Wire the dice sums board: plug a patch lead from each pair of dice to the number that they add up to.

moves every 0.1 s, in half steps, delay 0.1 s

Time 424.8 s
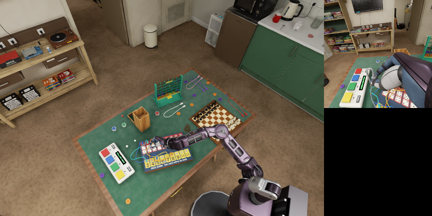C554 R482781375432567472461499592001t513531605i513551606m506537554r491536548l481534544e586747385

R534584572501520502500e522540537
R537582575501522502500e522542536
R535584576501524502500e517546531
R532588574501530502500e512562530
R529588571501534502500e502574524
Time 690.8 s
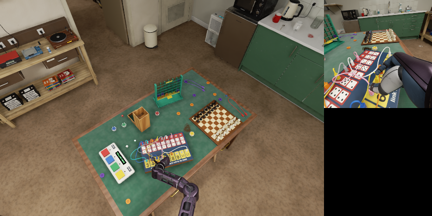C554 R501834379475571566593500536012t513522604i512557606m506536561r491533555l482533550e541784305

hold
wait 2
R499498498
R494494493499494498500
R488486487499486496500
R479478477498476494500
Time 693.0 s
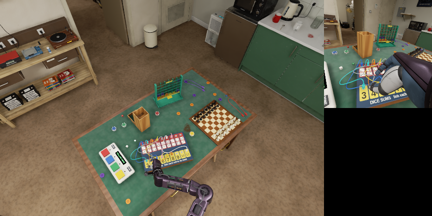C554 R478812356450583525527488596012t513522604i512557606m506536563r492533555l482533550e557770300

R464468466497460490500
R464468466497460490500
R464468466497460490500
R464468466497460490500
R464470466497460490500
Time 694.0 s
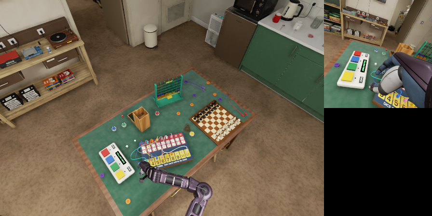C554 R462798339460591491461492592012t513522604i512557606m506536563r492533555l482533550e553766302

R462470465497460490500
R463470464497462490500
R466472468497464490500
R472476472498470492500
R480484480498480494500
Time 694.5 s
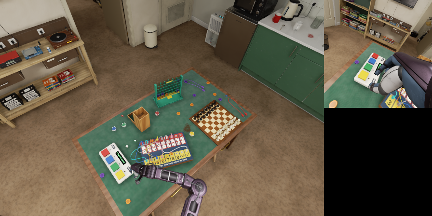C554 R453791331472593478434498575012t513522604i512557606m506536563r492533555l482533550e545763306

hold
hold
R499498498
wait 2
B499498501
B498493502
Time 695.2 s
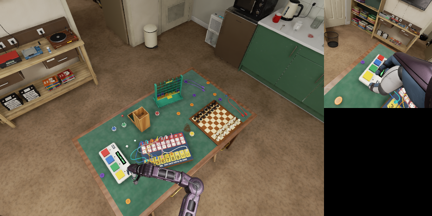C554 R451789329477594475428500569012t513522604i512557606m506536563r492533555l482533550e542763308

B497488504
B495483506
B494478508
B492473510
B491469512
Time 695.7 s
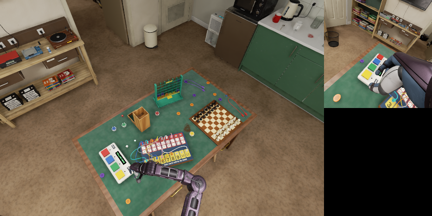C554 R455789331477594475426500568012t513522604i512557606m506536563r492533555l482533550e547763311

B490464513
B489460515
B488455516
B487452518
B486448519
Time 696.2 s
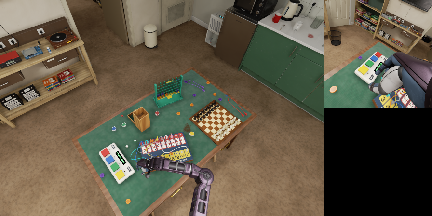C554 R467789337478594474423500564012t513522604i512557606m506536563r492533555l482533550e559763322

B485446520
B484442521
B483439522
B483437523
B483435524
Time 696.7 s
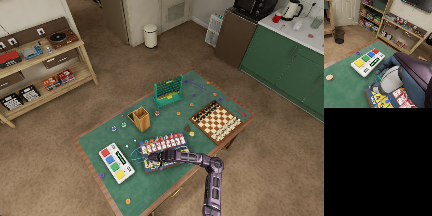C554 R485789348480594472418500558012t513522604i512557606m506536563r492533555l482533550e580763343

B482434524
B482433524
B482433524
B482431525
B481431526
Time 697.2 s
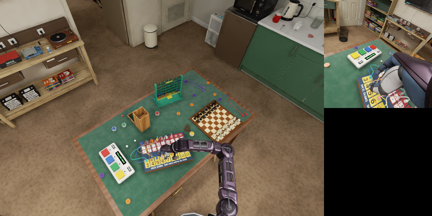C554 R502789361483594471414500551012t513522604i512557606m506536563r492533555l482533550e596763361

B482432525
B482433524
B482434524
B483437523
B483438523
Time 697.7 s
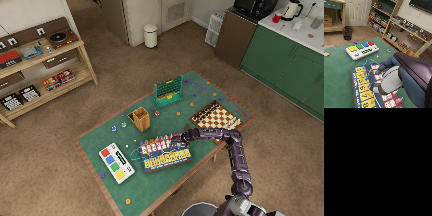C554 R520789377485594469410500543012t513522604i512557606m506536563r492533555l482533550e613763385

B484440522
B484443521
B485446519
B486448519
B487452518
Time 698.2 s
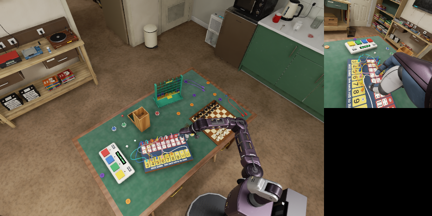C554 R534789391488594468407500536012t513522604i512557606m506536563r492533555l482533550e627763406

B488456516
B489461514
B490465513
B491469511
B493474509
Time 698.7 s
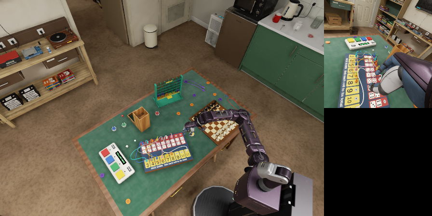C554 R544789404490594467405500531012t513522604i512557606m506536563r492533555l482533550e636763425

B494479507
B495485506
B497490504
B499494502
B499497501
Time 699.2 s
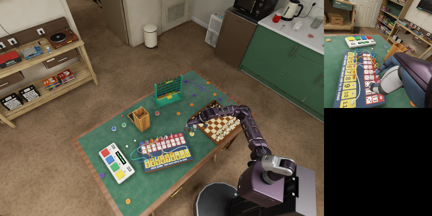C554 R548789408490594467404500529012t513522604i512557606m506536563r492533555l482533550e639763431

B497497502
B493494504
B490489506
B487486508
B484482510
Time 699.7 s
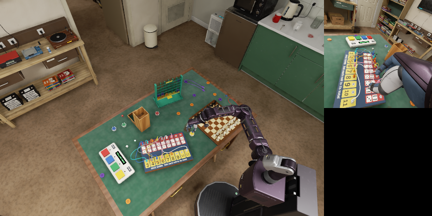C554 R550789409491594467404500528012t513522604i512557606m506536563r492533555l482533550e641763432

B480479513
B477476515
B474473516
B472469517
B469466519
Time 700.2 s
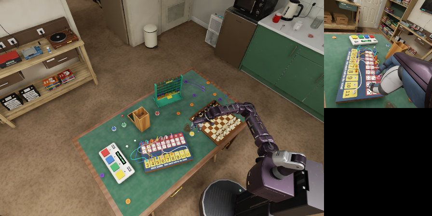C554 R561789411493594467403500523012t513522604i512557606m506536563r492533555l482533550e652763440

B467463521
B463460523
B461457525
B459455526
B458453527
